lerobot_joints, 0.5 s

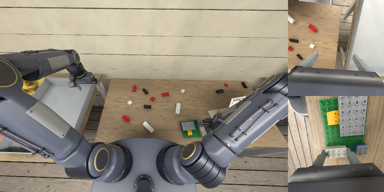R joints 37 43 -17 118 -21 5 57, 273 -427 35, 1 0 -100, 100 10 1, 62. L joints 1 18 -14 98 -17 60 -6, 436 344 308, 0 0 -100, 0 100 0, 110. Torso joints 574. Base. Camera 43 2 835, 55 1 -83, 2 -100 0
{"right_j1.pos": 36.9, "right_j2.pos": 43.2, "right_j3.pos": -16.7, "right_j4.pos": 118.4, "right_j5.pos": -20.7, "right_j6.pos": 4.6, "right_j7.pos": 57.1, "right_grip.pos": 57, "left_j1.pos": 1.1, "left_j2.pos": 18.3, "left_j3.pos": -14.4, "left_j4.pos": 98.0, "left_j5.pos": -17.3, "left_j6.pos": 60.3, "left_j7.pos": -6.5, "left_grip.pos": 100, "t1.pos": 574.4, "forward.pos": 0.0, "left.pos": 0.0, "turn_left.pos": 0.0}

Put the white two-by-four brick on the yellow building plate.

{"right_j1.pos": 37.3, "right_j2.pos": 45.6, "right_j3.pos": -16.7, "right_j4.pos": 117.2, "right_j5.pos": -20.5, "right_j6.pos": 3.5, "right_j7.pos": 57.1, "right_grip.pos": 48, "left_j1.pos": 1.0, "left_j2.pos": 18.4, "left_j3.pos": -14.4, "left_j4.pos": 97.8, "left_j5.pos": -17.3, "left_j6.pos": 60.4, "left_j7.pos": -6.4, "left_grip.pos": 100, "t1.pos": 573.7, "forward.pos": 0.1, "left.pos": -0.2, "turn_left.pos": 0.0}
